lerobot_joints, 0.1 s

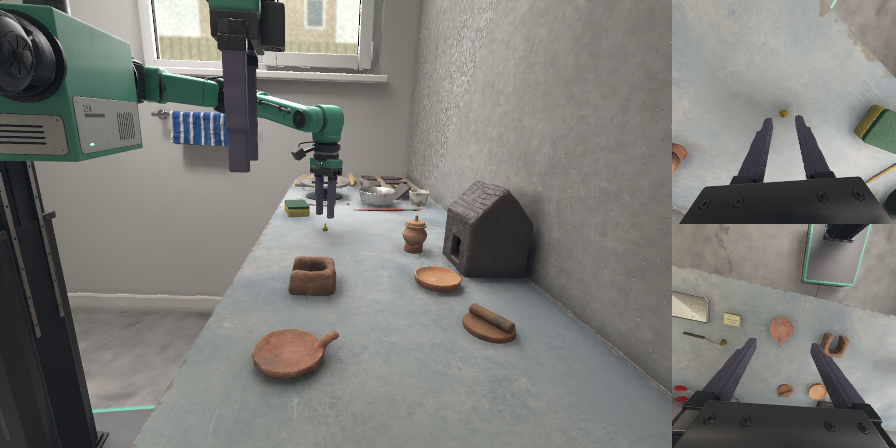R joints -8 116 22 116 119 -90 33, 398 -333 247, 0 0 -100, 0 100 0, 80. L joints 86 36 -97 87 87 -80 86, 534 161 52, 0 0 -100, -58 82 0, 32. Torso joints 728. Camera 441 -699 284, 13 95 -29, 99 -13 3
{"right_j1.pos": -7.7, "right_j2.pos": 115.7, "right_j3.pos": 22.0, "right_j4.pos": 116.3, "right_j5.pos": 118.6, "right_j6.pos": -89.9, "right_j7.pos": 33.0, "right_grip.pos": 100, "left_j1.pos": 85.7, "left_j2.pos": 36.4, "left_j3.pos": -96.9, "left_j4.pos": 86.7, "left_j5.pos": 86.7, "left_j6.pos": -80.3, "left_j7.pos": 86.2, "left_grip.pos": 40, "t1.pos": 728.3}

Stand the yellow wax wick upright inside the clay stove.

{"right_j1.pos": -7.7, "right_j2.pos": 115.7, "right_j3.pos": 22.1, "right_j4.pos": 116.2, "right_j5.pos": 118.6, "right_j6.pos": -89.9, "right_j7.pos": 33.0, "right_grip.pos": 100, "left_j1.pos": 85.2, "left_j2.pos": 36.2, "left_j3.pos": -97.1, "left_j4.pos": 86.2, "left_j5.pos": 86.3, "left_j6.pos": -79.8, "left_j7.pos": 86.0, "left_grip.pos": 40, "t1.pos": 728.3}
